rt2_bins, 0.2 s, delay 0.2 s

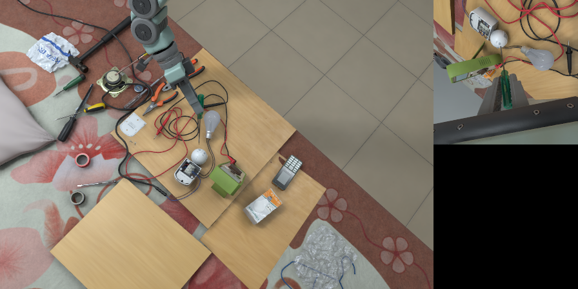R 314 3 171, -8 72 -69, -47 -63 -61, 17. Base. Camera 601 297 1013, -29 -19 -94, -77 62 11

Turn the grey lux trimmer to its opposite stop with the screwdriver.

0 129 133 125 128 128 126 252 128 128 128
